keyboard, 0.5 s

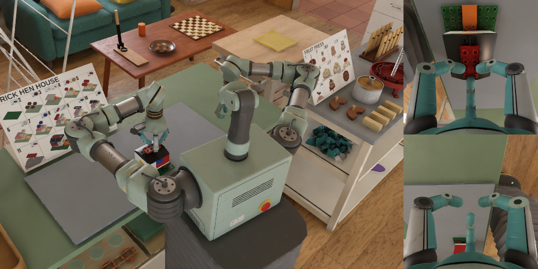R 163 1013 1310, 0 100 0, 21 0 -98, 31, tips 0 -24 132, 20 12 133, -20 12 133. L -125 1012 1101, -3 100 -1, -95 -2 32, 23, tips 0 19 133, 17 -10 132, -17 -10 132. Base. Camera 1965, 4 65 76, 100 -6 0

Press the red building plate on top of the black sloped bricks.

L> a8 r6 s8 z4 index 1 0 0 middle -1 0 0
